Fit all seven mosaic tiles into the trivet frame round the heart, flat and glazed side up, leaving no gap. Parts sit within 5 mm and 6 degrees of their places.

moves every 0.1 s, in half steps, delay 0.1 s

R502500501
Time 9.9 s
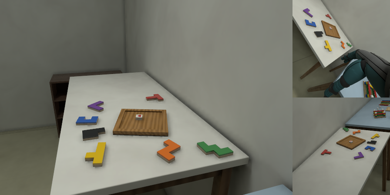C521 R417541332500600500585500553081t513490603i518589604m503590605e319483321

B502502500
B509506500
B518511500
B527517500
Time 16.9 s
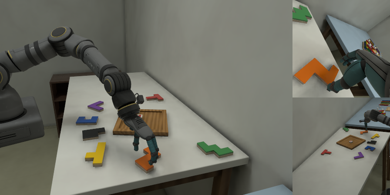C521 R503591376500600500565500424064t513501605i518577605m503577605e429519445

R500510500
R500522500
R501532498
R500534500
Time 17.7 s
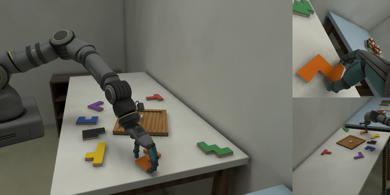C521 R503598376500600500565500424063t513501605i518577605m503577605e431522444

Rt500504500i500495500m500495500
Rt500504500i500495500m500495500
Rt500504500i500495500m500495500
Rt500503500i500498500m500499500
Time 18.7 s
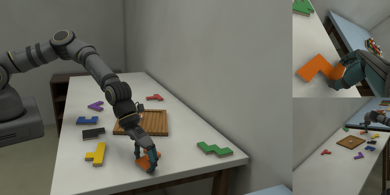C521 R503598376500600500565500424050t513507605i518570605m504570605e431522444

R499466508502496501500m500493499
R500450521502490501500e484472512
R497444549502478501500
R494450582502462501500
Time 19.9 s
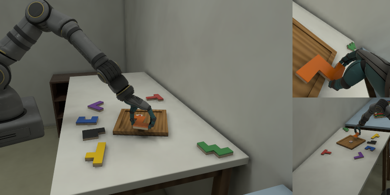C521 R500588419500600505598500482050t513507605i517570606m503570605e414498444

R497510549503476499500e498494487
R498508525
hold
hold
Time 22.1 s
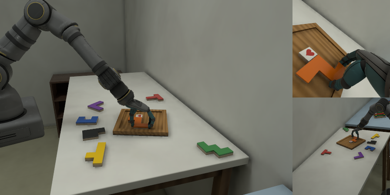C521 R499595428501600508600500496050t512507605i517569606m503570605e416497439

hold
hold
R502500501500502500500
Rt501514499i500491499m500495499
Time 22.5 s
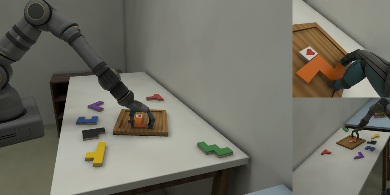C521 R499595428501600508600500496050t512507605i517569606m503570605e416497439

R502500501500502500500t500505500i500497500m500498500
Rt500499500i500501500m500501500
Rt500499500i500501500m500501500
R501498498t500499500i500502500m500502500
R501494498t500498500i500502500m500503500
R500486500t500497500i500503500m500503500
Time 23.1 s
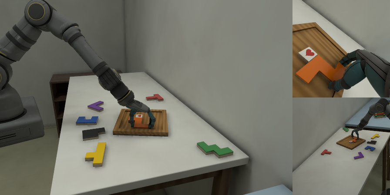C521 R500595429501600508600500495054t512505605i517571606m503572605e416498439

R500472500500502500500
R496462501500504500500t500499500i500503500m500503500
R482462496500514500500
R465472493499526502500t501499500i500503500m500503500
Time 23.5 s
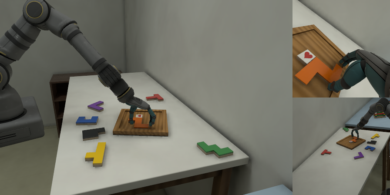C521 R499591428501600508600499494060t512502605i517574606m503575605e414496440

R442486490499544504500
R423496485496558505500
R411500484496568507500
R408500481494572504500
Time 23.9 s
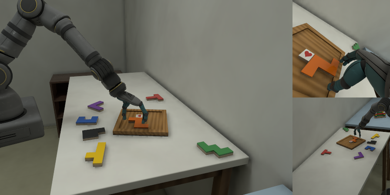C521 R493588427501600507597501477063t513502605i518577606m503577605e406493447

R408496481494572504500e423582652
R408496481493572502500e421600639
R407498482493574502500
R409504481493574502500
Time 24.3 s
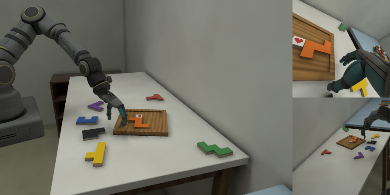C521 R474588423500600504576503435063t513502605i518577606m503578605e393503471

R413508482495570503500
R421512483495562503500
R441512487497546501500
R463510490497530501500
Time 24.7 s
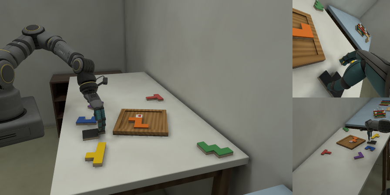C521 R459589420501600501543501410063t513502605i518577606m503578605e383520484

R483506494
hold
hold
hold
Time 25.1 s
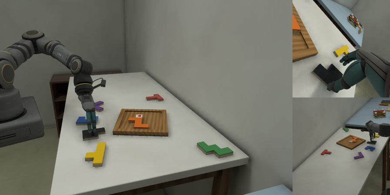C521 R454590419501600500531500405063t513502605i518577606m503578605e381524486

hold
R503510499
R503522499
R503532499
R500536500
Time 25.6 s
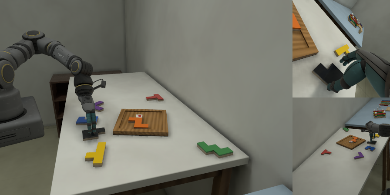C521 R454591419500600500531500405063t513502605i518577606m503578605e381524486

R500530500
R500522500t500502500i500499500m500497500
Rt500504500i500496500m500495500
hold
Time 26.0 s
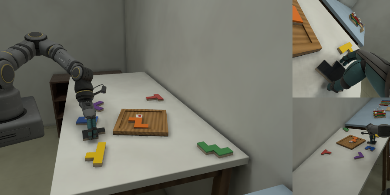C521 R454597419500600500531500405063t513502605i518577606m503577605e383526487

R503500499t500504500i500496500m500495500
Rt500504500i500497500m500495500
Rt500504500i500496500m500495500
Rt500499500m500501500
Rt499500500i500501500m501500500
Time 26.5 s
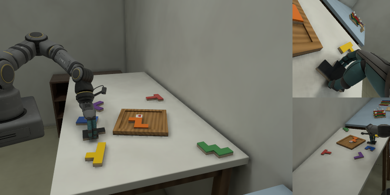C521 R454598419500600500531500405053t513506605i517572606m503571605e383526486

Rt500507500i500498500m500498500
Rt501514499i500494499m500495499
Rt501517499i500490499m500494499
R501494498m500493499
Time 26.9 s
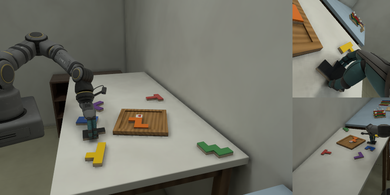C521 R454598419500600500531500405052t513507605i517571605m503571605e383526486

R500484500t501516498i500489499m500492499
R504466501500496500500
R511450504500490500500e489484496
R526448511500472500500e490468491
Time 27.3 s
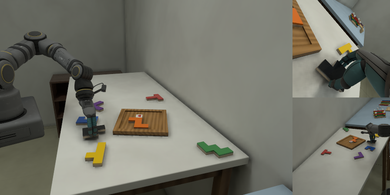C521 R454594420500600500532500405050t513507605i518570605m503570605e382525486

R541454517500456500500
R555470526500440500500
R562484529500432500500
R564496529499428502500
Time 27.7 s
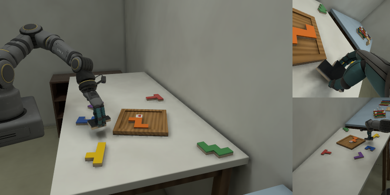C521 R462587423500600500556500417050t513507604i518570605m503570605e381517484

R565500527500428500500
R565502527500428500500
R566502530500426500500
R566504530500426500500
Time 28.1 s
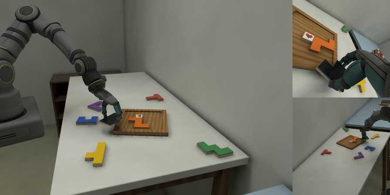C521 R473588428499600500586501449050t513507604i518570605m503570605e389500470

R564504529503430499500e565440346
R555504524503440499500e555464364
R544504521501452498500e543484392
R527504513501470498500e528494427
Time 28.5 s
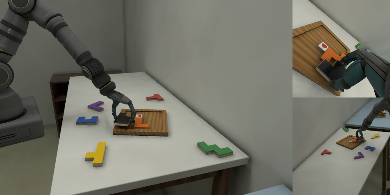C521 R483590433499600499599501486050t513507604i518570605m503570605e400489446

R514502509e515498461
Re506500483
hold
hold
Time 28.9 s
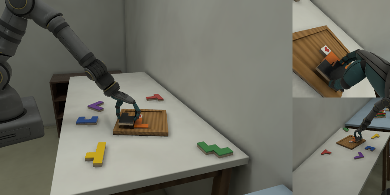C521 R486590434500600499600500496050t513507604i518570605m503570605e404488437

hold
Rt500517499m501493499
hold
R500502500500498500500
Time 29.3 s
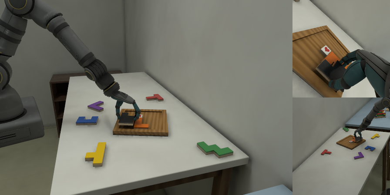C521 R485590434500600500600500496050t513507604i518570605m503570605e404488436

R500506500498496499500
R500508500
R500508500
R500508500
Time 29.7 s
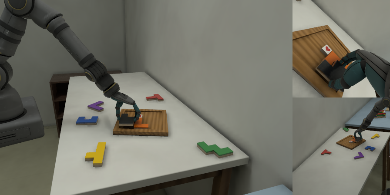C521 R485591434500600499600500497050t513507605i518570605m504570605e404488435

R500508500
R503506499
R504506501
hold
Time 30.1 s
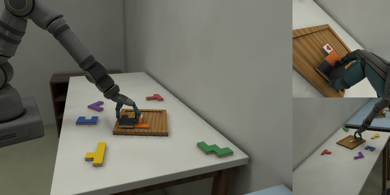C521 R486592434500600499600500497050t513507605i518570605m504570605e405488433

hold
hold
Rt500513499i500493500m500495499
Rt500504500i500498500m500498500
R498500499502502501500t500499500i500501500m500501500
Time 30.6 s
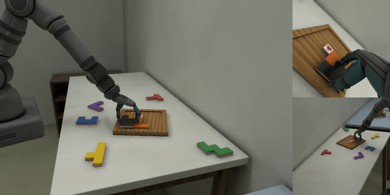C521 R486593434500600499600500498051t513507605i518570605m504570605e406489433

Rt500499500i500501500m500501500
Rt500499500i500502500m500502500
Rt500498500i500502500m500502500
R502494501t500497500i500503500m500504500
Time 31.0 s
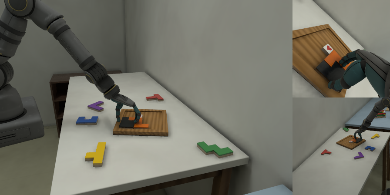C521 R485593434500600500600500497054t513505605i518572605m504572605e406489432

R502488501t500498500i500503500m500504500
R500478500i500503500m500503500
R496472505500496500500
R481476521499486502500
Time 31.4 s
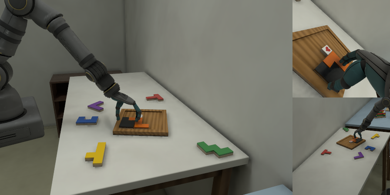C521 R486591434500600500600500497060t513503605i518575605m504576605e405488435

R462484540499474502500t500501500i500497500m499497500
R445494558500464500500t500507500i500491500m499491500
R436498568500456500500t500511500i500488500m500488500
R432498573500452500500t500510500i500495500m500495500
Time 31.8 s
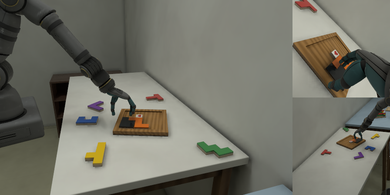C521 R479588442499600499599501512052t513506605i518570605m503571605e400485432

R426498579500448500500t500503500i500495500m500495500
R423498582502448501500t500503500
R419500589502444501500t500501500i500498500m500499500
R408502601502436501500t500500499m500499500
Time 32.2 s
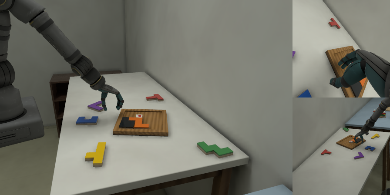C521 R466588455500600499591501542038t513513605i518564605m503564605e395483422

R402508609502432501500t500501500
R402512607502432501500
R415512592504442501500
R441510565504458501500
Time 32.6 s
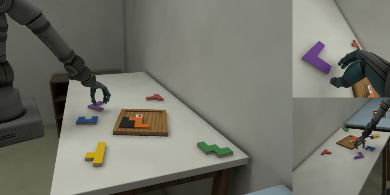C521 R449589473501600499568500573037t513514605i518564605m503564605e396484416

R465506537501476503500
R484504516
hold
hold
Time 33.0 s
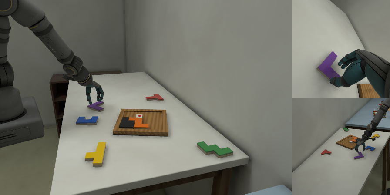C521 R443591480500600500557500582037t513514605i518564605m503564605e399485415

R502498501
hold
hold
R502510501
R502522501
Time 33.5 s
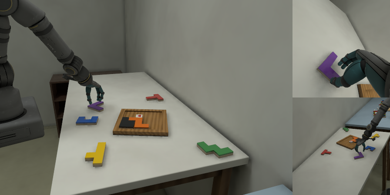C521 R443590480500600500557500582037t513514605i518564605m503564605e399485415

R502534501
R500536500
R500530500
R500522500t500504500i500497500m500497500
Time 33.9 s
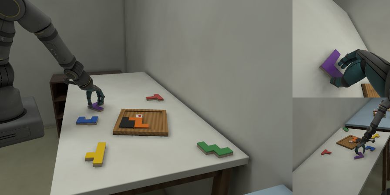C521 R443595480500600500557500582037t513514605i518564605m503564605e405488413

R503512499501498498500t500506500i500495500m500495500
Ri500495500m500495500
Rt500506500i500495500m500495500
Rt500505500i500495500m500495500
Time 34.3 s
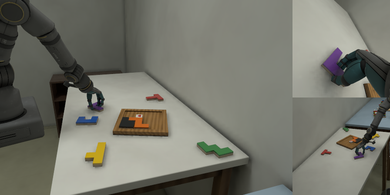C521 R443598480500600500556500583027t513519605i518559605m503559605e408491412

Rt500501500i500495500m500497500
Rt500504498i500498499m500499499
Rt500510497i499496498m500498498
R500500500t501515496i499494498m500497498
Rm500496499
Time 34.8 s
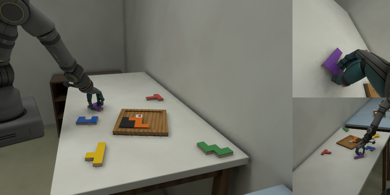C521 R443598480500600500556500583024t513521604i518557605m503557605e408491411

R500498500t501512497i500493498
R500492500i500492498
R502482501500502500500
R508466496500506500500
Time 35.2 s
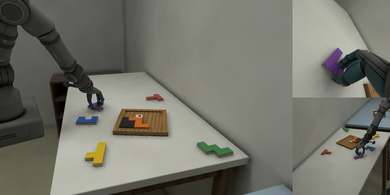C521 R443598480500600500556500583023t513522604i518557605m503558605e408491411

R518450491500512500500
R539448477502528501500
R562454463504544501500
R586470450504560501500
